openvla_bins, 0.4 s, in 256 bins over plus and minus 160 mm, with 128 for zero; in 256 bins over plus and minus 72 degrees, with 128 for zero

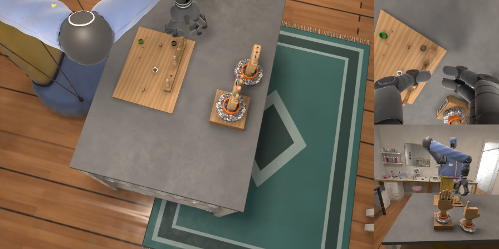R -2 -363 1352, 6 34 94, 98 -20 1, 23, tips 0 -23 158, 15 22 160, -15 22 160. Base. Camera 2147, 1 -29 -96

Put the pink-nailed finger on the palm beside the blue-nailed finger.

112 124 144 128 127 128 38 128 128 128 128 128 128 128 128 128 128 128 128
